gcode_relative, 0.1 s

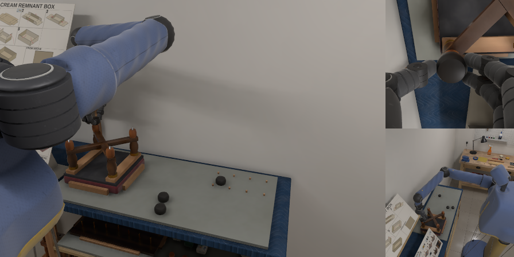R 797 163 235, 1 -1 -100, -100 9 -1, 36, tips 0 -29 176, 15 29 178, -15 30 178. Base. Camera -352 -666 801, 87 27 -41, 30 -95 1

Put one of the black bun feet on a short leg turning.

G91 G1 X0.0 Y-0.5 Z-0.1 A0.1 B-0.1 C-9.5 S21.4
